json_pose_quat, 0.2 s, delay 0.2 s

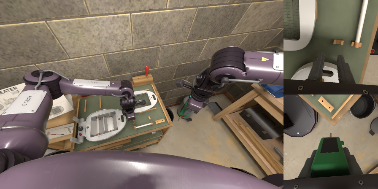R 380 -205 291, 1 0 -100, 92 -40 1, 42. L 398 104 105, 6 2 -100, -94 -34 -6, 23. Base. Head 5 54. Camera 130 6 740, 58 5 -81, 9 -100 0
{"right": {"position": [0.380, -0.205, 0.291], "rotation": [0.002, 0.836, 0.549, 0.002], "gripper": 0.042}, "left": {"position": [0.398, 0.104, 0.105], "rotation": [0.027, -0.819, 0.573, -0.018], "gripper": 0.023}, "base": [0.000, 0.000, 0.000], "head": [0.086, 0.942]}

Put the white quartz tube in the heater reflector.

{"right": {"position": [0.380, -0.206, 0.292], "gripper": 0.031}, "left": {"position": [0.359, 0.042, 0.104], "rotation": [0.004, -0.818, 0.575, -0.001], "gripper": 0.026}}
